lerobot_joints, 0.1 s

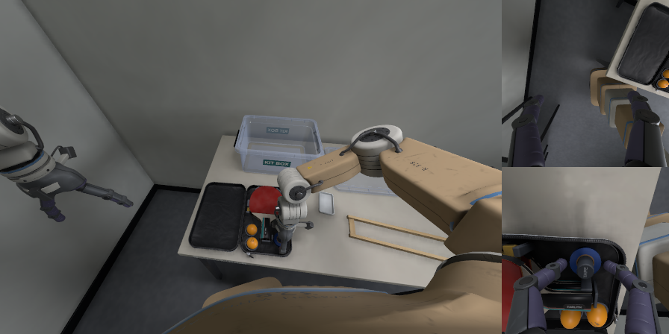R joints 72 22 -115 104 -63 -23 10, 279 -187 808, -1 -1 -100, -94 34 0, 57, tips 0 -37 146, 0 36 146. L joints 128 37 -127 109 -68 23 -113, 380 301 1082, 0 0 -100, 0 -100 0, 126, tips 0 75 146, 0 -74 147. Torso joints 588. Base. Head -15 48. Camera 93 -20 1456, 65 -17 -74, -26 -97 0
{"right_j1.pos": 72.2, "right_j2.pos": 21.8, "right_j3.pos": -114.7, "right_j4.pos": 103.5, "right_j5.pos": -63.4, "right_j6.pos": -23.3, "right_j7.pos": 10.2, "right_grip.pos": 45, "right_thumb_x.pos": 0.0, "right_thumb_y.pos": -36.9, "right_thumb_z.pos": 146.4, "right_index_x.pos": 0.0, "right_index_y.pos": 36.4, "right_index_z.pos": 146.1, "left_j1.pos": 128.1, "left_j2.pos": 36.7, "left_j3.pos": -127.4, "left_j4.pos": 109.1, "left_j5.pos": -68.3, "left_j6.pos": 23.4, "left_j7.pos": -112.9, "left_grip.pos": 100, "left_thumb_x.pos": 0.0, "left_thumb_y.pos": 74.6, "left_thumb_z.pos": 146.0, "left_index_x.pos": 0.0, "left_index_y.pos": -74.0, "left_index_z.pos": 146.6, "t1.pos": 588.5, "forward.pos": 0.0, "left.pos": 0.0, "turn_left.pos": 0.0, "pan.pos": -14.9, "tilt.pos": 47.9}

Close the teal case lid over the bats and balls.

{"right_j1.pos": 78.2, "right_j2.pos": 22.2, "right_j3.pos": -112.9, "right_j4.pos": 110.7, "right_j5.pos": -68.4, "right_j6.pos": -19.5, "right_j7.pos": 17.2, "right_grip.pos": 45, "right_thumb_x.pos": 0.0, "right_thumb_y.pos": -37.5, "right_thumb_z.pos": 146.5, "right_index_x.pos": 0.0, "right_index_y.pos": 36.1, "right_index_z.pos": 146.0, "left_j1.pos": 128.4, "left_j2.pos": 36.8, "left_j3.pos": -127.3, "left_j4.pos": 109.2, "left_j5.pos": -68.5, "left_j6.pos": 23.7, "left_j7.pos": -112.9, "left_grip.pos": 100, "left_thumb_x.pos": 0.0, "left_thumb_y.pos": 74.6, "left_thumb_z.pos": 146.0, "left_index_x.pos": 0.0, "left_index_y.pos": -74.0, "left_index_z.pos": 146.6, "t1.pos": 586.7, "forward.pos": 0.0, "left.pos": 0.0, "turn_left.pos": 0.0, "pan.pos": -14.9, "tilt.pos": 47.9}
